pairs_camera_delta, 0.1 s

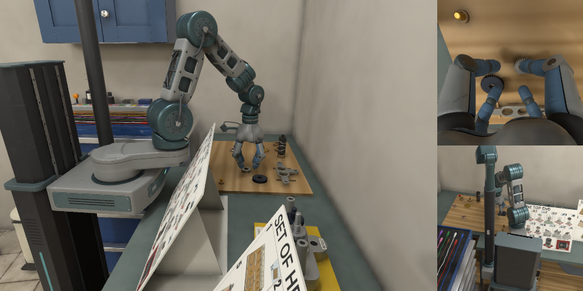R 115 63 1019, 0 94 35, 78 -22 58, 51, tips 0 -35 157, 35 0 157, 0 35 158, -35 0 157. Base. Camera 1292, 0 -93 -36

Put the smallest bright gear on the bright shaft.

position x=-4 y=+1 z=+24 rotation rx=+0.3 ry=+0.0 rz=-0.1 grip=-1 thumb thumb_x=+0 thumb_y=+0 thumb_z=+0 index index_x=+0 index_y=+0 index_z=+0 middle middle_x=+0 middle_y=+0 middle_z=+0 ring ring_x=+0 ring_y=+0 ring_z=+0
